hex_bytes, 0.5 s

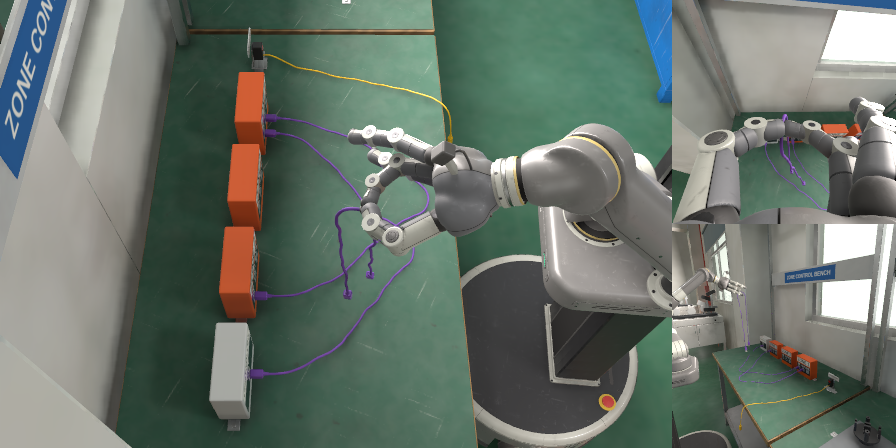R 44 768 471, -89 45 9, 9 -3 100, 0, tips 0 -10 159, 30 94 176, 0 7 162, -30 102 174. Camera 2192, 0 87 50, 100 -1 0

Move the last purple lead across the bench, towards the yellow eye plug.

5223305FF8757817BEFFF800800800800800800800800800800800800
